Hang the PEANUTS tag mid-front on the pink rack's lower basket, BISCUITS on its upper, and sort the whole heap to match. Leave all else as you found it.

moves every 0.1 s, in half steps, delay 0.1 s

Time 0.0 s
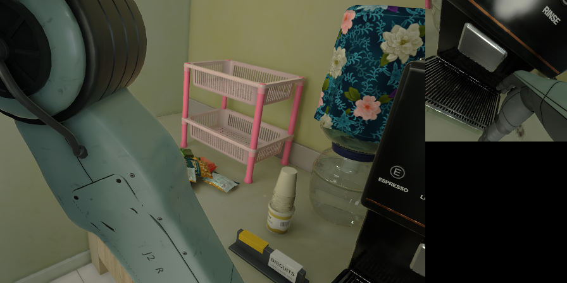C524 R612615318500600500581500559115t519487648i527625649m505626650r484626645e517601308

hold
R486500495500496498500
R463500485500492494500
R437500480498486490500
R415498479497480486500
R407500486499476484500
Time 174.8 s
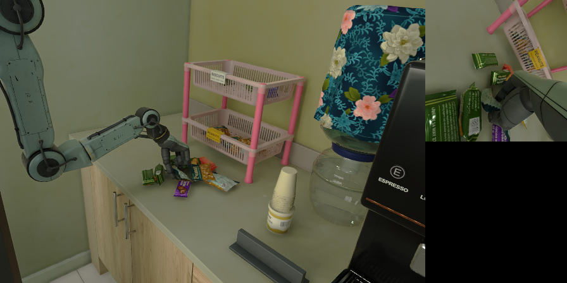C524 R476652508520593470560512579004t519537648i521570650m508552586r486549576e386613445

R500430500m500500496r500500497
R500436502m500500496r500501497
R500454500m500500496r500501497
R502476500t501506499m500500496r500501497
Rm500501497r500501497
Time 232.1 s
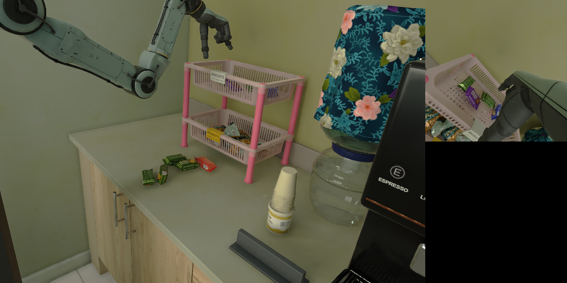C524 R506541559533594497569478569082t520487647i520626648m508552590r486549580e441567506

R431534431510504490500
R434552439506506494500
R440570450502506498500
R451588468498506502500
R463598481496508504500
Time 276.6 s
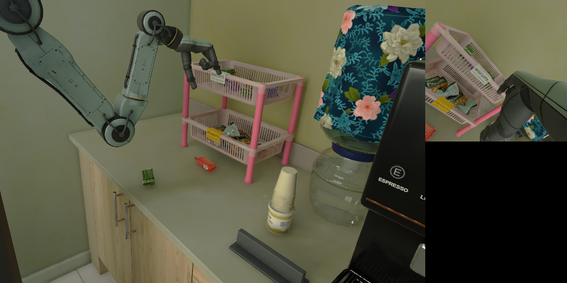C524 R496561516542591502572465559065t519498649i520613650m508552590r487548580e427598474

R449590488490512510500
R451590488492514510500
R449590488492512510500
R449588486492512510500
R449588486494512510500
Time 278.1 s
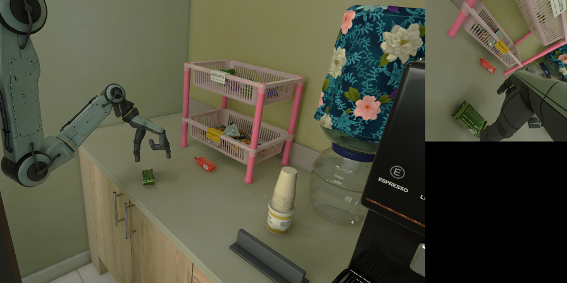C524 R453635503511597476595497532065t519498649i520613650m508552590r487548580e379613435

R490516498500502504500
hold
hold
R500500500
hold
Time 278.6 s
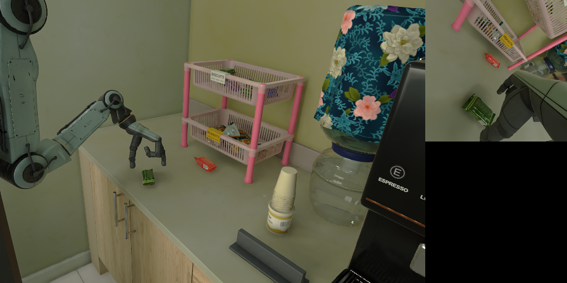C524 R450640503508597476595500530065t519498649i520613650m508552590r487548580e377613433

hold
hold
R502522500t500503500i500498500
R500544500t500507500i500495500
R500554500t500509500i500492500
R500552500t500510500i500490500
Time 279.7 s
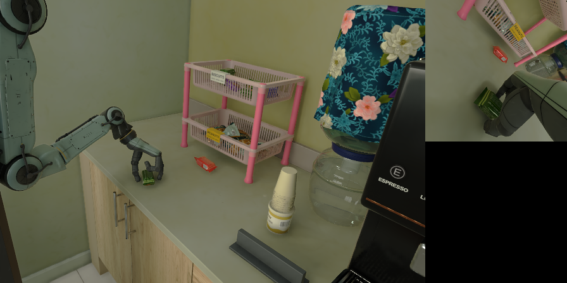C524 R450655502508597476595500530035t520519649i520594650m508552590r487548580e375612429

Rt500509500
Rt500508500i500493500
Rt500503500i500494500
Rt500500499i500496499
Rt500505499i501492499m500500499r500500499
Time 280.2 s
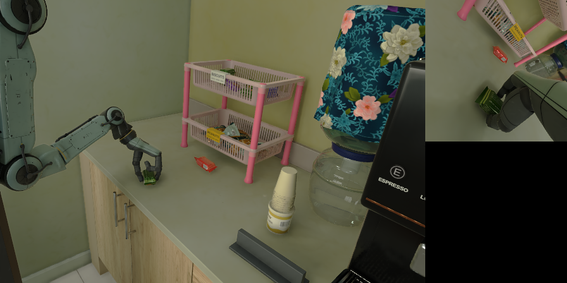C524 R450655502508597476595500530021t519528649i520584651m508552589r487548580e375612429

Rt500506499i501492499m500500496r500500496
Ri501493499
Rm500500496r500500496
R500498500m500500496r500501497
R500480500
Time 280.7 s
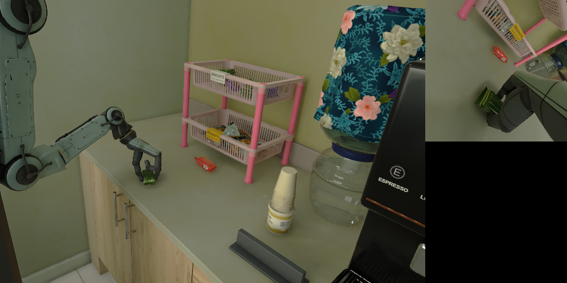C524 R450655502508597476595500530017t519530649i520580650m508552585r487548575e375612429

R500458500
R500440500i500497499
R500430500t500503500m500500501
R500438500i500498500m500500502r500500501
R500454500t500502500r500500502
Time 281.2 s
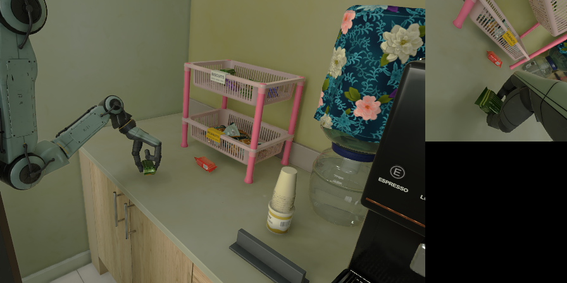C524 R450643502508597476595500530017t519530649i520579650m508552582r487549573e377612432

R500474502i500498500m500500502
Rm500500502r500499502
R500500500m500500502r500499502
Rm500500502
Rr500500501
Rm500500502r500500501
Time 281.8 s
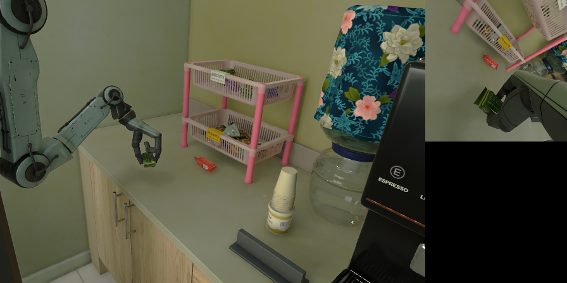C524 R450636502508597476595500530017t519530649i520580650m508552586r487548577e378613434

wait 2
R510478510500498496500
R521452519502494492500
R529430527504490490500
R533418533504488488500
R535410537506488488500r500500501
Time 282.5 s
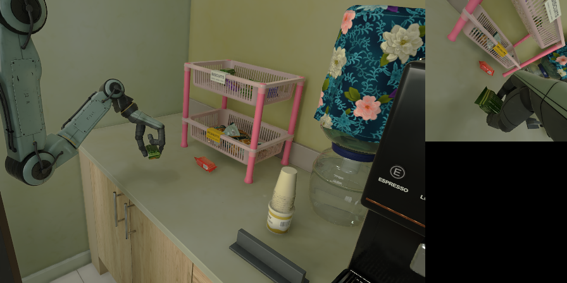C524 R454627506513597478594495534017t519530649i520580650m508552588r487548578e381613439

R537410535506488488500
R537412535505486486500
R535412535505486486500
R535410533506488488500
R535410533506488490500
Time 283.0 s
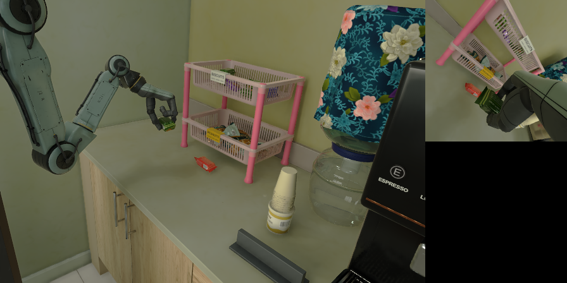C524 R465602516528595485587481545017t519530649i520580650m508552588r487548579e391612455

R535410533506486490500
R535410533508486490500
R533410531508488490500
R533408531506488490500
R533408531506486492500
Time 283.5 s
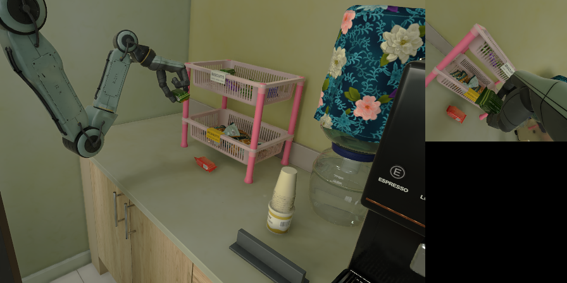C524 R476574527539592496578469555017t519530649i520580650m508552588r487548579e409603477

R533408533508486492500
R537412537506488494500
R544420542502488498500
R552430552500490502500
R558442562498492504500
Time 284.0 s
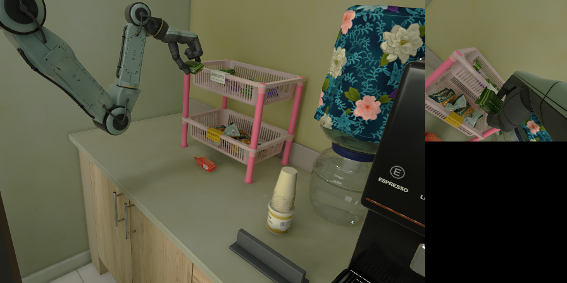C524 R486552537543590504570464562017t519530649i520580650m508552588r487548579e424591491

R565458570492494508500
R569472573490496510500
R567484573488498512500
R561496568488498512500
R557500564490498510500
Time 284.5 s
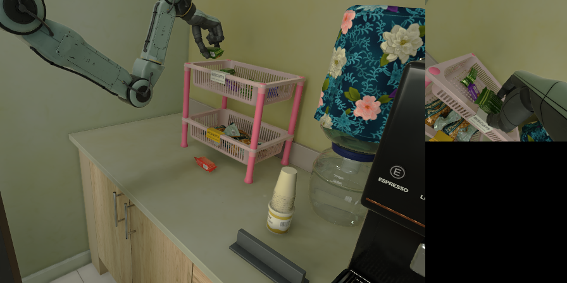C524 R503541555534594498569476568017t519530649i520580650m508552588r487548579e439570504

R554502560490500510500
R552504558490500510500
R548514554490500510500
R546526552492500508500
R542538548492500506500
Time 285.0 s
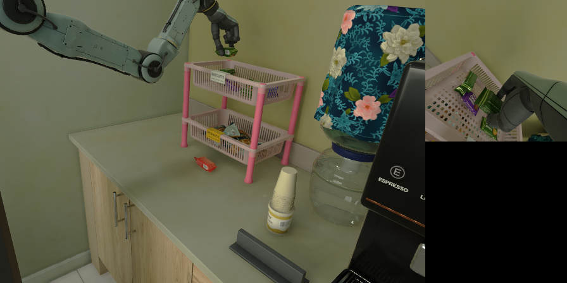C524 R517542572523596487571493570017t519530649i520580650m508552588r487548579e447551512

R536558539494500504500
R525578529498500502500
R515588517500500502500
R508586508
R504578502
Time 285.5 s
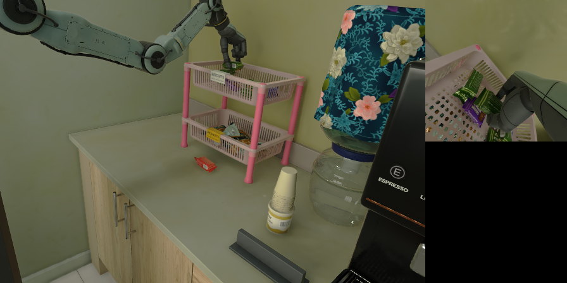C524 R526558581517597481571501570017t519530649i520580650m508552588r487548579e448546513

R502560502
R500532502
hold
hold
hold
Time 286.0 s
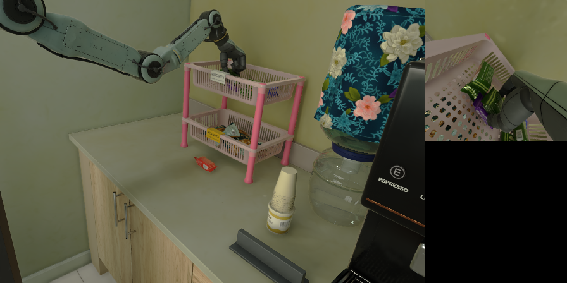C524 R526571582518597482571500570017t519530649i520580650m508552588r487548579e446553511

hold
hold
hold
R500504500t500501500i500499500
Rt500488502i499513502m500500501
Rt501470501i499533501r500500501
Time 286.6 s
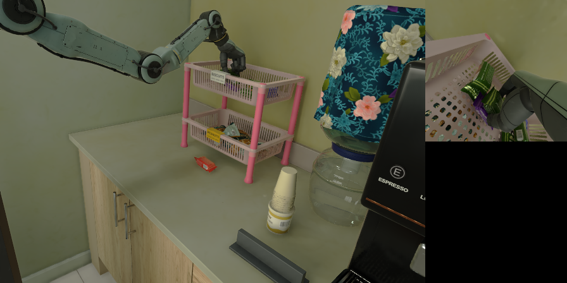C524 R526571582518597482571500570018t519529649i520581651m508552588r487548579e446553511

R500498500t501463499i499540498m500501502
R500472498t501471497i501528496
R498442496t500484497i501513497
R494414494
R488404488500500498500
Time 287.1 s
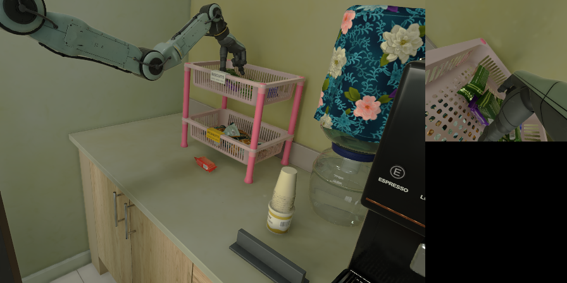C524 R526563581518597482571500570080t520488648i520622649m508553590r487548579e447550512

R475406475504500496500i500502499
R464420461508500494500
R458448452508500492500
R454474448508500490500
R452490448510500490500
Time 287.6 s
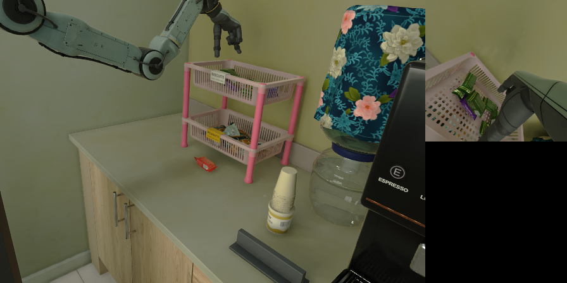C524 R518542572524596488571491570081t519487647i520620650m508553590r487548579e447550512

R450496446510500490500
R446500442510500490500
R444504438510500490500
R441512432510498490500
R439520428510494490500
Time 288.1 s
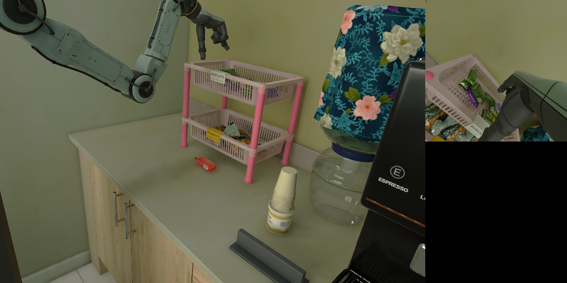C524 R503541556536593499568474569081t519487647i520620650m508553590r487548579e440569505

R443538428510486490500
R447558430506478492500
R460576442500472496500
R476586457496466500500
R491592472492464502500
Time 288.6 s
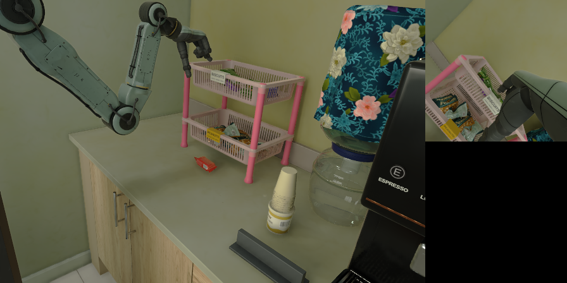C524 R490557538542590514548465580081t519487647i520620650m508553590r487548579e429594481

R499592482490464502500
R506590488490464502500
R508586492490466500500
R508586492490466498500
R508586492490466498500
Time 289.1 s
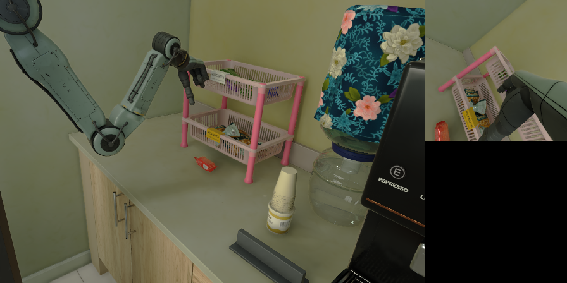C524 R491582535537591518518474595081t519487647i520620650m508553590r487548579e422602466

R508584494488466498500
R508582494488466498500
R508584494490466496500
R508584494492466494500
R508582492492466494500
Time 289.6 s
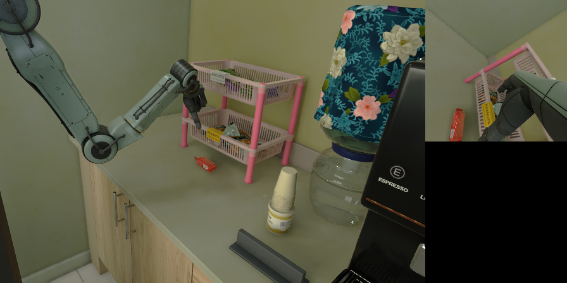C524 R493604533534592520488483598081t519487647i520620650m508553590r487548579e420604461

R506582492490466494500
R506582494490466492500
R508582494492466492500
R508580494492466492500
R506578492492466492500
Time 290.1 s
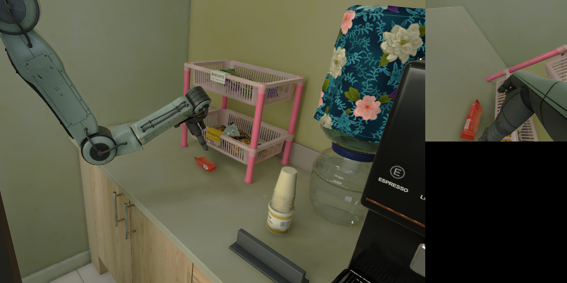C524 R495627531533592523455493589081t519487647i520620650m508553590r487548579e420605459

R506568494494472492500
R506552496496478494500
R502530496498486496500
hold
R500500500
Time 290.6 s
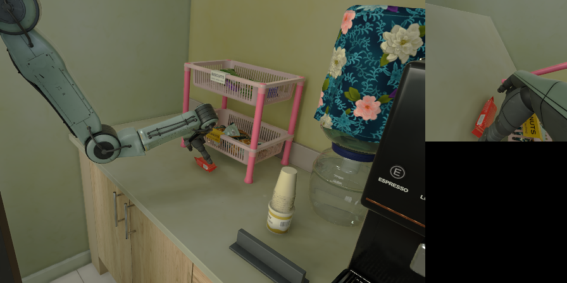C524 R496641530532591527437500578081t519487647i520620650m508553590r487548579e423603460

hold
hold
hold
hold
hold
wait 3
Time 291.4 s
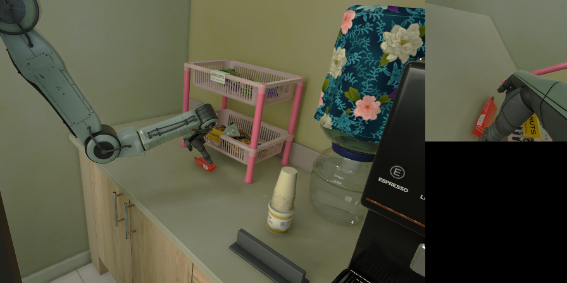C524 R496641530533591526437500578081t519487647i520620650m508553590r487548579e423603460

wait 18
R515512513
R529526529
R533530535
R529526529
R517514517
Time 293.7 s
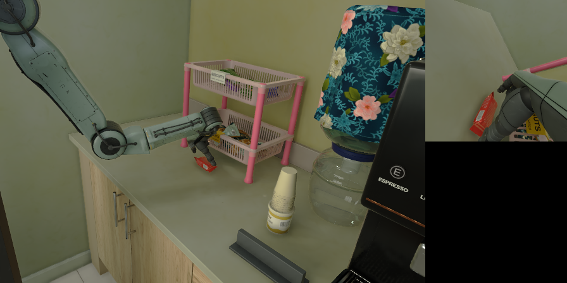C524 R501646535532591526437500578081t519487647i520620650m508553590r487548579e428600463

hold
hold
hold
R502500500
R502506500
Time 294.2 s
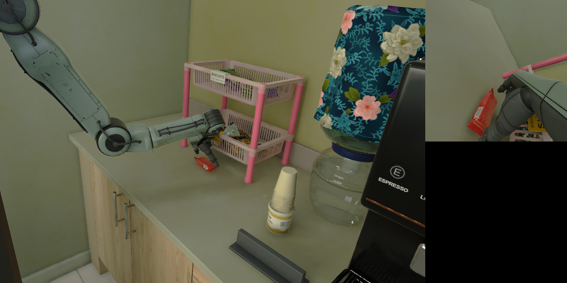C524 R503647537533591526437500578081t519487647i520620650m508553590r487548579e430599465

R500524500
R498542500
R498538500
R500526500i500505498
Ri500505498
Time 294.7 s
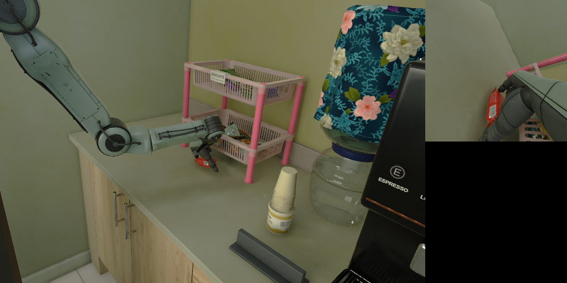C524 R503654538532591527437499578081t519486647i520621650m508553590r487548579e430599465

Ri500506498
Rt500501500
Ri500505498
R500502500t500501501
hold
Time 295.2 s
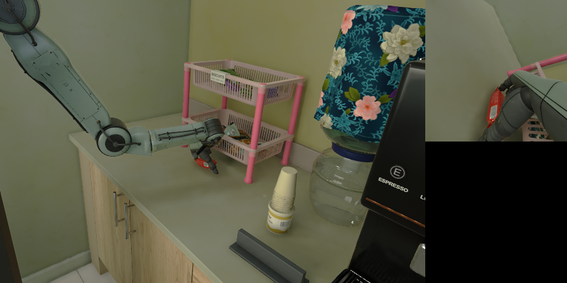C524 R503656538532591527437500578083t519487647i519625648m508553590r487548579e430599465

Rt500504502i500501500
Rt500510502i500496501
Rt500512501i500492501
Rt500510501i500488502
Rt500503502i500492503m500500499
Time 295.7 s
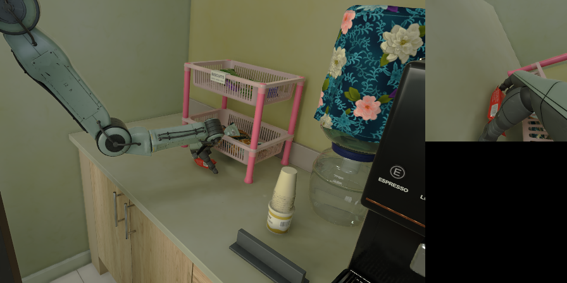C524 R503656537533591526437500578080t519490647i519624648m508553590r487548579e430599464

Rt500506503i500488503m500499497r500500498
Rt500510503i501484503m500499496r500500496
R500484500i501486502m500500496
R502460500m500500496r500500496
R494438492i500495500m500500496r500500497
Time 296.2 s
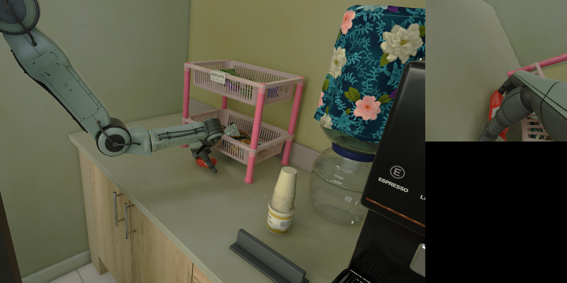C524 R503654537532591527437500578069t519494649i520611652m508552586r487548576e430599464

R479428479m500500496r500500497
R469438469t500503501i500502499m500500496r500501497
R465454467i500504499m500500496r500501497
R475474477i500505498m500500496r500501497
R490492490t500493497i499517496m500500510r500499509
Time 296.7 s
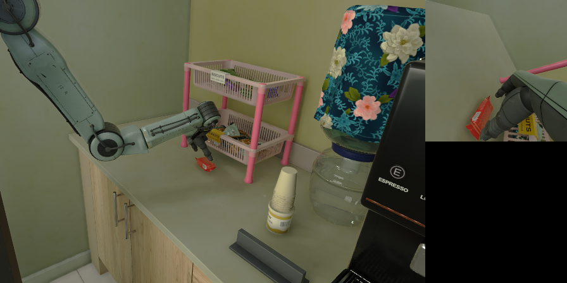C524 R497638531533591527438500578056t519502651i520601654m508552579r487549571e425603461

Rt500496497i499513496
Rt500500498i500507497
Rt500507499i500498498
Rt500509500i500494499
Rt500510500i500492500
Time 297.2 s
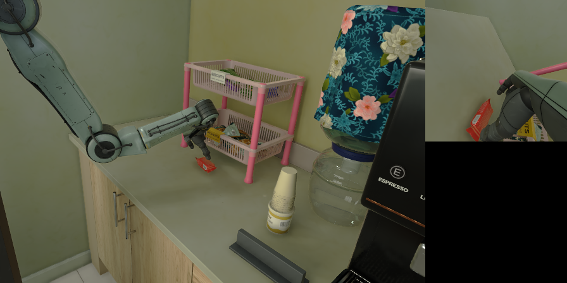C524 R496637530533591526437500578060t520502649i520611650m508552589r487548580e424603460

Rt500511500i500490500
Rt500510500i500490500
Rt499500500i500499500
R500500500498504502500t500504500i500495500m500500498r500500498
R498500500496512506500t500498500i500501500m500500501r500501500
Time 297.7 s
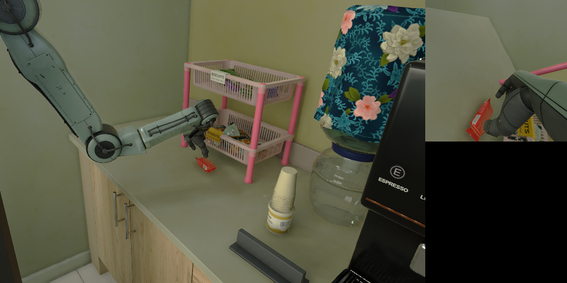C524 R496637530533591526437500578041t520516649i519598650m508552589r487548580e424603460

R498500498494520508500r500500501
R496500498492526512500i500502500r500500501
R496502498493530514500
R498502498495532516500
R498502496495532516500
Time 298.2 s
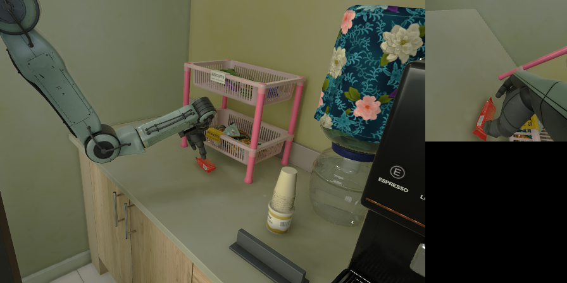C524 R495638529528595515455499589042t520514649i519599650m508552590r487549580e422604461

R498502496495530516500
R498502496497530516500
R500500496497530518500
R500502496499530518500
R500502496501532516500
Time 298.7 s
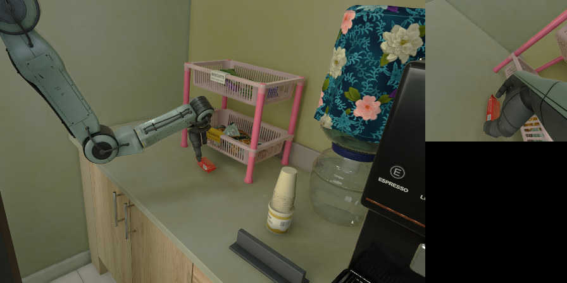C524 R494638528512599503486498599043t520514649i519599650m508552590r487549580e421604460

R500502496501532516500
R500502496501530518500
R500502496503530518500
R500504494503530516500
R500504494505530516500
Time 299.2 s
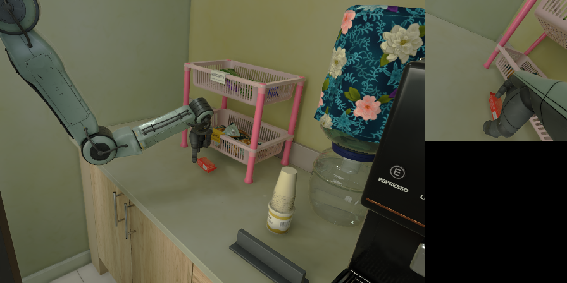C524 R494639527498600503514497599043t520514649i519599650m508552590r487549580e420605459

R500502496507530516500
R500502496507530516500
R500502494507530516500
R502504496509530516500
R502504498509532516500
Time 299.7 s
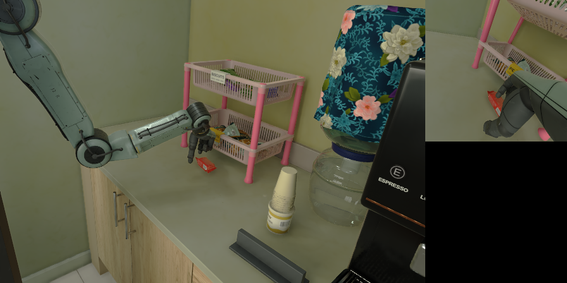C524 R493640525482598513546497589043t520514649i519599650m508552590r487549580e416607456

R504504498511532514500
R504504498510530512500
R504504500510530512500
R506502502512530512500
R506504502514530511500
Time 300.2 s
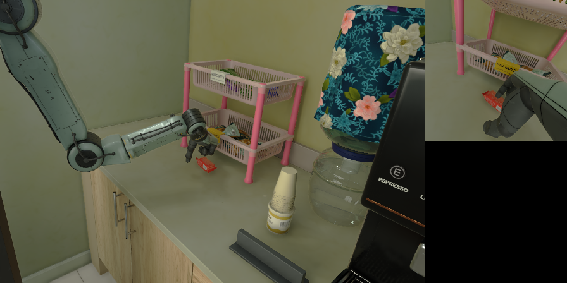C524 R494641526476593527568496573043t520514649i519599650m508552590r487549580e412608454

R506504502514530511500
R506504502514530509500
R506504504514530509500
R504502504514528507500
R504504504510522506500
